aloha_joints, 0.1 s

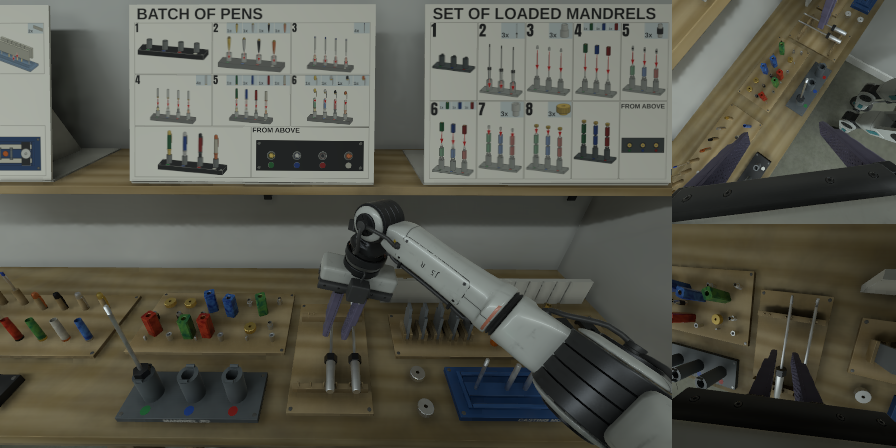R joints 67 1 -58 57 -116 91 43, 555 35 884, -2 26 -97, 6 -96 -26, 26. L joints 124 90 -97 96 105 -100 -35, 399 483 1098, 25 -24 -94, -70 -72 0, 128. Torso joints 374. Base. Head 4 31. Camera 160 7 1366, 85 6 -52, 7 -100 0
[2.164, 1.577, -1.700, 1.667, 1.832, -1.747, -0.603, 1.00, 1.173, 0.023, -1.012, 0.998, -2.018, 1.593, 0.751, 0.20, 0.374, 0.000, 0.000, 0.000, 0.072, 0.542]

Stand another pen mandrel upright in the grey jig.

[2.164, 1.577, -1.700, 1.667, 1.832, -1.747, -0.604, 1.00, 1.173, 0.023, -1.012, 0.998, -2.019, 1.592, 0.751, 0.20, 0.374, 0.000, 0.000, 0.000, 0.073, 0.542]
